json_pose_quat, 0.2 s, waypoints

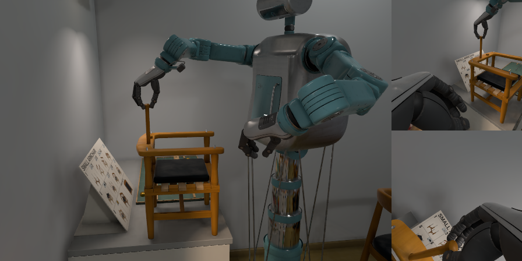R 590 9 1229, 0 -18 -98, 100 -5 1, 14, tips 15 31 124, 24 60 125, 7 60 125. L 404 493 1174, -29 -53 -80, -83 55 -7, 8, tips 15 -35 124, 24 -58 125, 6 -59 125. Base. Camera 759 1133 1387, -29 -93 -22, -95 30 -1
{"right": {"position": [0.590, 0.009, 1.229], "rotation": [0.066, 0.721, 0.687, -0.065], "gripper": 0.014, "thumb": [0.015, 0.031, 0.124], "index": [0.024, 0.060, 0.125], "middle": [0.007, 0.060, 0.125]}, "left": {"position": [0.404, 0.493, 1.174], "rotation": [0.265, 0.441, -0.839, 0.178], "gripper": 0.008, "thumb": [0.015, -0.035, 0.124], "index": [0.024, -0.058, 0.125], "middle": [0.006, -0.059, 0.125]}, "base": [0.000, 0.000, 0.000]}

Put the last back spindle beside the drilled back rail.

{"right": {"position": [0.589, 0.008, 1.215], "gripper": 0.000, "thumb": [0.018, 0.045, 0.120], "index": [0.022, 0.052, 0.123], "middle": [0.006, 0.054, 0.123]}}
